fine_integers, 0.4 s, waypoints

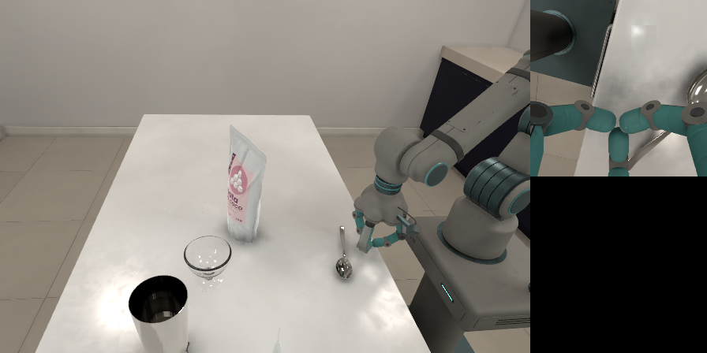R 322 21 23, 0 0 -100, 97 -23 0, 6, tips 0 -14 161, 10 6 159, -11 6 159. Camera 687 632 647, -11 -83 -55, -99 10 5
32204,2067,2317,24635,19469,26,609,0,-1403,16050,1049,575,15943,-1084,629,15939

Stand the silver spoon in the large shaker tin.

33044,473,4317,22414,21954,0,3420,0,-2703,16050,2349,1302,16132,-2288,1385,16134
